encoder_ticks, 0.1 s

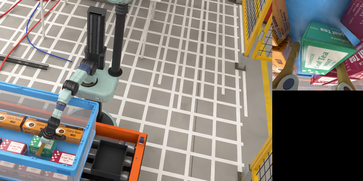R joints 9 74 47 -21 55 94, 473 -132 167, 5 -31 -95, 100 -1 6, 100. Torso joints 487. Camera 1501 388 1797, -70 -5 -71, -18 98 12
2150,2889,2588,1805,2668,3115,100,487

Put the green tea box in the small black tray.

2149,2891,2583,1806,2669,3109,82,487
